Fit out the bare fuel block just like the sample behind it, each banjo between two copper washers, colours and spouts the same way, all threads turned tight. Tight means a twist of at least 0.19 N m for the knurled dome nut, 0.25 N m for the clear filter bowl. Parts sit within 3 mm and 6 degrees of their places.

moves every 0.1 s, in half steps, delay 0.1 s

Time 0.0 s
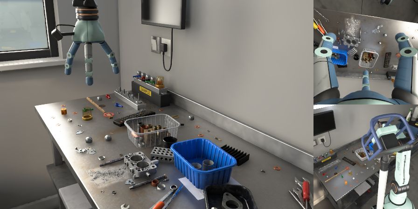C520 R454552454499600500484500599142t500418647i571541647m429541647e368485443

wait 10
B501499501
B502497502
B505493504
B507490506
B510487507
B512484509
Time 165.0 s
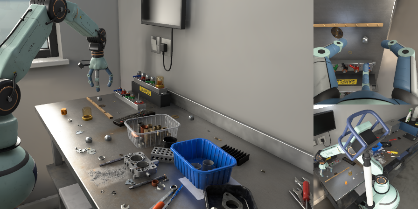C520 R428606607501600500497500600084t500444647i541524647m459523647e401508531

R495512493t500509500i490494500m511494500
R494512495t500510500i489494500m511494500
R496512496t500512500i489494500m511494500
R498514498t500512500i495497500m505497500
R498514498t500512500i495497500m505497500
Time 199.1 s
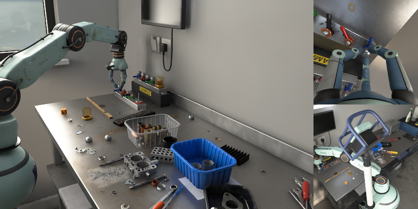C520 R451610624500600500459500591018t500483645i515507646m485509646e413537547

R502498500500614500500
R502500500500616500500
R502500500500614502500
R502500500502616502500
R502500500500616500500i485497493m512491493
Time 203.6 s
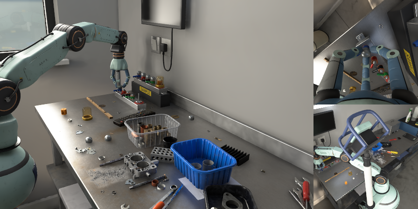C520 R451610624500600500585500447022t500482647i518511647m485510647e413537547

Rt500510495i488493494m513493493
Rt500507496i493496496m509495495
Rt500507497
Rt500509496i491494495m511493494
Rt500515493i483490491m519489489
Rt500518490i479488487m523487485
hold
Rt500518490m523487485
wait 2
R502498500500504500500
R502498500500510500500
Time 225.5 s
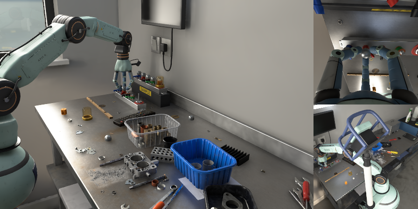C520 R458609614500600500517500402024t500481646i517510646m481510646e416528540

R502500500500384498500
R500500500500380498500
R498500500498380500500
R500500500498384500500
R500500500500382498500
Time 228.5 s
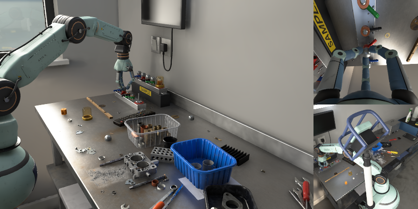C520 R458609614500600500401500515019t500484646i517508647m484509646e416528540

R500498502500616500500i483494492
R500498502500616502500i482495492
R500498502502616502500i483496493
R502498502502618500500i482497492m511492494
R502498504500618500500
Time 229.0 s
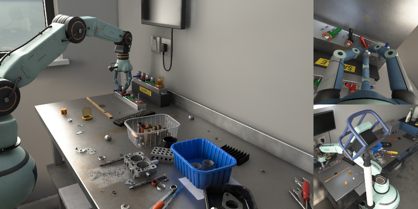C520 R458609613500600500471500596018t500484646i517506647m485509646e416528540

R502498504500618500500
R504498504502620500500
R504498502502616500500
R504498502502616500500
R504498502502618500500
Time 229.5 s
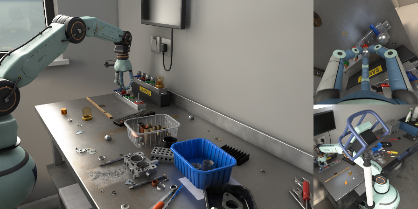C520 R457609614500600499573501568018t500483646i516506646m484507646e415528540

R504498502502618500500
R506498501502618500500
R506498501500620500500t501511495i484497493m513495494
R504498500500616500500
R504498500502618500500
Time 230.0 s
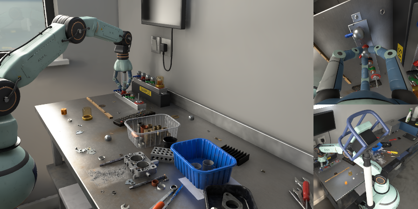C520 R458609614500600499593500464018t500484646i515507646m483507646e416528540

R504498498502620500500
R504498498500618500500t501511495i485496493m515495493
R504498498500620500500
R502498498500620500500
R502498498500610500500
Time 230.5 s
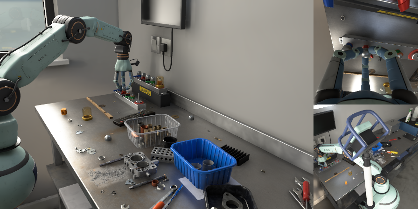C520 R458609614500600500507500400018t500485646i515508646m483508647e416528540

R502498498500566500500
R502498498500524500500
hold
hold
R500498498500498500500t501507497i489496495m512496495
R500498498500488500500t500502499i496499498m504498498
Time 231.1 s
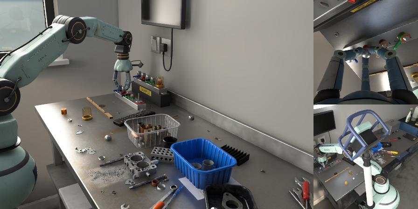C520 R458609614500600500466500406017t500485646i515508646m483508647e416528540

R500498498500448500500t500499500i501501500m499501500
R500500498500404498500t500497500i503502500m497502500
R500500498500384498500t500496500i504502500m497503500
R500500500500382500500
R500500500500384500500m499501500
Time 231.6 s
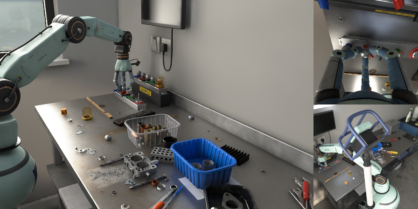C520 R458609614500600500526500404024t500481646i517509647m480510647e416528540

R500500500500380498500
R500500500500382498500t500499500m501500500
R500500500498382500500
R500500500498380500500t500499500m501500500
R500500500500380500500i500501500
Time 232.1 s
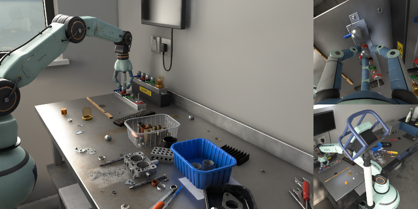C520 R458609614500600500598500481028t500479646i519510647m480511647e416528540

R500500500500382500500t500499500
R500500500500382498500
R500500500500382498500
R500500500498382500500
R500500500498384500500
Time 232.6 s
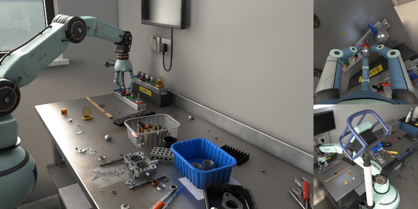C520 R458609614500600500559500581029t500478646i519511647m480511647e416528540

R500500500500382498500
R500500500500382498500
R500500500498384500500
R500500500498382500500
R500500500500380498500
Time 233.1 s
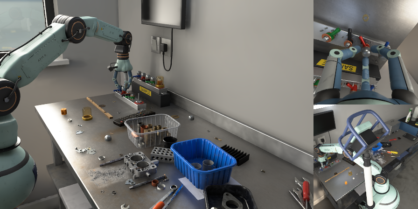C520 R458609614500600500454500589029t500478646i519511647m480511647e416528540

R500500500500382498500
R500500500500380500500
R500500500500382500500
R500500500500384498500
R500500500500382498500
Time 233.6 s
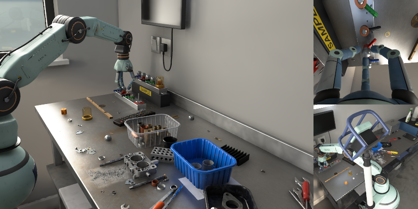C520 R458609614500600500400500496029t500478646i519511647m480511647e416528540

R500500500498390498500t500504500i495497500m505498500
R500500500500434500500
R500500500500486500500t500504500m505498500
R500500500500548500500t500505500i499499499m501500499
R500500500500594500500m501500499
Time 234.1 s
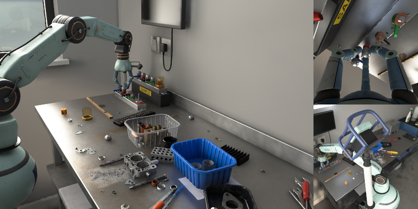C520 R458609614500600500427500431022t500481646i516510647m483510647e416528540

R500500500500614500500t500502500
R500500500500618502500t500502498i492496497m507495497
R500500500502618502500t500506496i486494494m512492494
R500500500502618500500t500510495i483492492m515491493
R500498500500618500500
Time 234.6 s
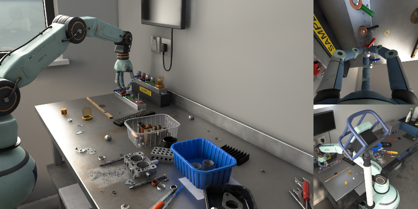C520 R458609614500600500403500526019t500484646i516508647m485509646e416528540

R500498502500618502500
R502498502500616502500i484494492
R502498500500616500500
R500500502502616500500t500510495i483495492m512493493
R500498502502616500500
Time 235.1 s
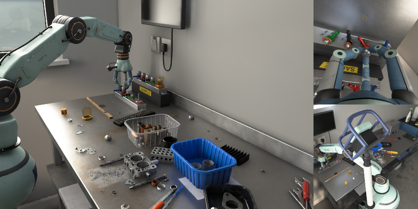C520 R458609613500600499482501598018t500484646i517507647m486509646e416528540

R502498502500618502500
R502500502500620502500
R502498502502618500500
R502498502502616500500
R502498500502616500500
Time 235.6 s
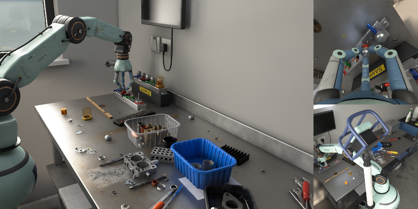C520 R458609614500600500581500559018t500483646i516507646m485508646e416528540

R502498500500620500500
R502498500500620500500
R504498500502616500500
R504498500502620500500
R502498500500618500500t500511495i485496493
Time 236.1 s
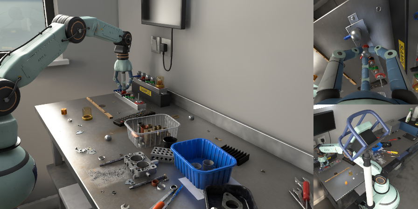C520 R458610614500600500589500453018t500483646i515507646m485508646e415528540

R502498500500618500500
R502498500502620500500
R502498500502618500500i486494493m515495493
R502498498500608502500
R502498498500568500500
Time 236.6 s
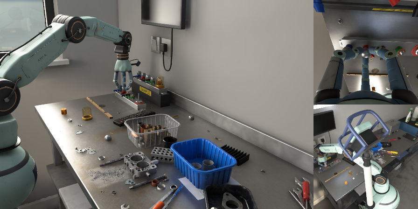C520 R458610614500600500497500400018t500484646i514509646m484508646e415528540

R502498500500522500500
hold
hold
R500498498t500507497i489495495m511495495
R500498498500490498500t500502499i496498499m504498499
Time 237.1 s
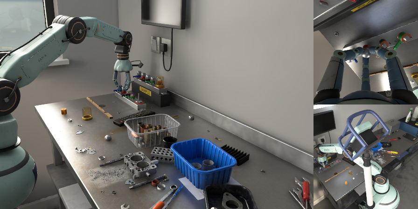C520 R458610614500600500467500406018t500485646i515508646m484509647e416528540

R500498498500448498500t500499500i501501500m499501500
R500500498500404500500t500497500i503502500m498502500
R500500500500386500500t500497499i504502499m497503499
R500500500500380500500i503501500
R500500500500382498500
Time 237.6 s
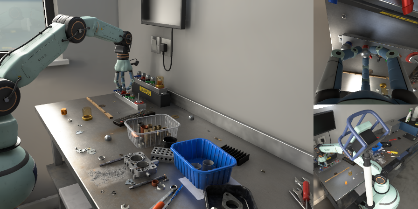C520 R458609614500600500536500407025t500481646i517510646m481511647e416528540

R500500500500382498500t500499500i501501500m500501500
R500500500498382500500
R500500500498380500500
R500502500500382500500i501500500
R500500500500382498500
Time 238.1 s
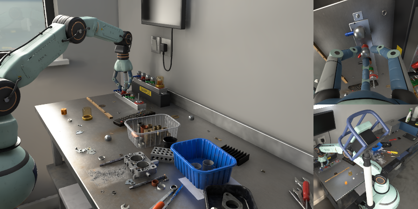C520 R458609614500600500600500492027t500479646i519511646m481512646e416528540

R500500500500382498500
R500500500500382500500
R500500500498382500500
R500500500498384498500
R500500500500382498500
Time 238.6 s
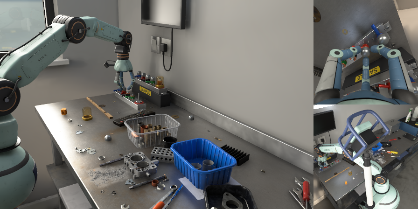C520 R458609614500600500550500587028t500479646i519511646m481512646e416528540

R500500500500384500500t500499500
R500500500498382500500t500499501
R500500500498382498500
R500500500500382498500t500499501
R500500500500384500500
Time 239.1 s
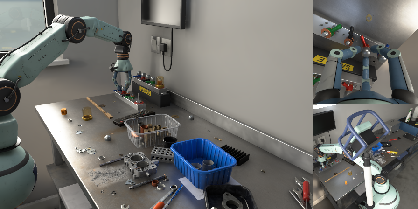C520 R458609614500600500444500583028t500478646i519511646m481512646e415528540

R500500500498382500500
R500500500498382498500
R500500500500382498500
R500500500500384500500
R500500500500380500500
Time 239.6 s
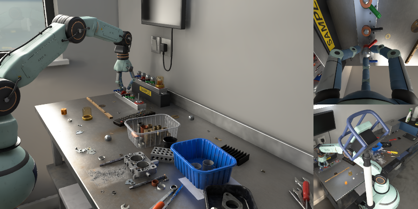C520 R458609614500600500401500486029t500478647i519511646m481512646e415528540

R500500500500392498500t500505500i496498500m503497500
R500500500500434498500
R500500500500486500500t500505500i496498500m504497500
R500500500500546500500t500505500i496498500m504498500
R500500500500594500500t500501500i499500500m501500500
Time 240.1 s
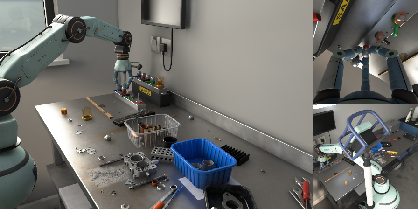C520 R458609614500600500424500435021t500482647i517509647m483510647e415528540

R500500500500616502500t500504498i494497497m505496497
R500500500502618502500t500508496i488494494m510493494
R500500500500618500500t500511494i485493491m513491492
R500498500500618500500i485493492m512492493
R500498500502616502500
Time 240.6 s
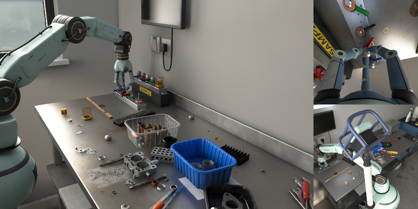C520 R458610614500600500407501538018t500484646i516508646m485509646e415528540

R500498502502616502500
R500498502500618500500i486494493
R500498502500620500500
R500498502502618502500
R502498502502618502500
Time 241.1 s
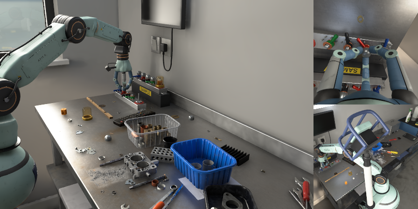C520 R458610613500600500493500600018t500484646i516508646m485508645e415528540

R502498502500620500500
R502498502500620500500i485495493m511494495
R502498502502616500500
R502498500502616500500
R502498500502616500500
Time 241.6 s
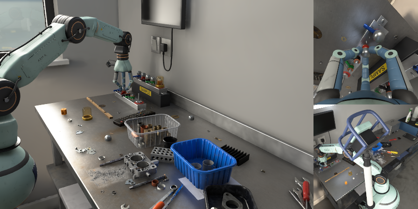C520 R458610614500600500587500549018t500483646i515508646m485508646e415528540

R502498500502618502500
R502498500502618502500
R504498500500618500500
R502498500500618500500
R502498500500618500500
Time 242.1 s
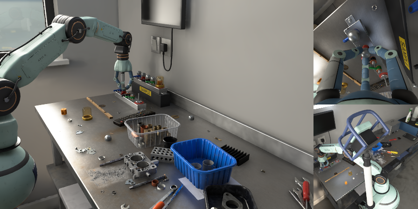C520 R458610614500600500582500443018t500484646i514508646m484508646e416528540

R502498500500616500500
R502498500502616500500
R502498498502618500500
R502498498500612500500i488494493m513493493
R500498500500568500500
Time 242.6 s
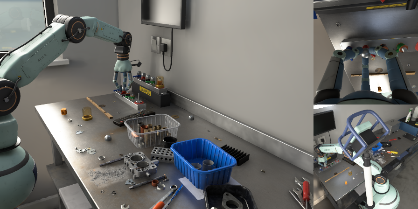C520 R458610614500600500486500401018t500484646i514509646m484508646e416528540

R500498500500524500500
hold
Rt500507497i492496496m509496496
Rt500505498i494497497m507497497
Rt500502499i498499499m502499499
R500498498500490500500t500499500i501500500m499500500
